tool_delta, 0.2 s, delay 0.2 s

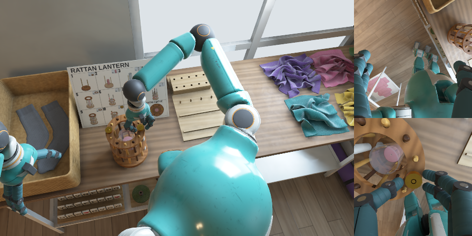R -111 937 527, 0 100 0, 88 0 47, 29, tips 0 -24 145, 12 23 147, -12 23 147. L -317 666 219, 0 100 1, 39 -1 92, 126, tips 0 75 145, 12 -74 147, -12 -74 147. Base. Camera 1162, 3 85 52, 100 -4 0

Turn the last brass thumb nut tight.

R500500501500500499494t500504500i500495500m500495500 B500500500
